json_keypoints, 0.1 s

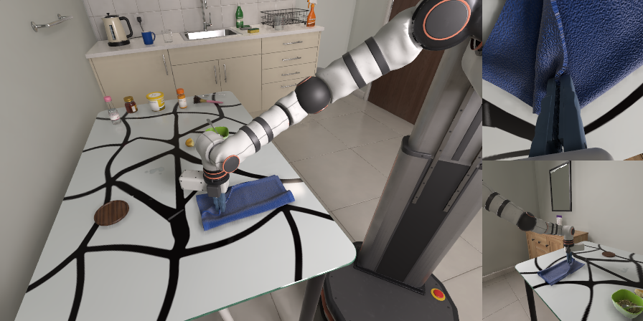R 291 -561 23, 0 1 -100, -29 96 0, 3. Camera 692 -250 553, -70 -40 -59, -47 88 -5
{"arm": {"points": [290.4, -561.6, 142.8, 293.8, -571.8, 22.7, 287.2, -550.1, 22.8]}}

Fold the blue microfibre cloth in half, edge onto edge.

{"arm": {"points": [290.3, -561.4, 141.7, 293.4, -570.7, 21.7, 287.4, -551.3, 21.8]}}
